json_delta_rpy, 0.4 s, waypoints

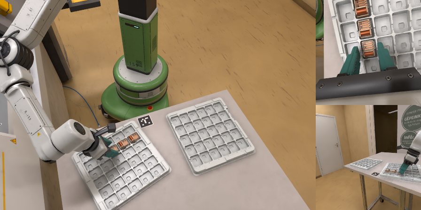R 721 291 35, -37 22 -90, 52 85 0, 40. Camera 1007 598 856, -53 -23 -82, -40 91 1

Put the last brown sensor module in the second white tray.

{"arm": {"position": {"x": -7.6, "y": -5.3, "z": 62.6}, "rotation": {"roll": 0.0, "pitch": 0.1, "yaw": -0.1}}}
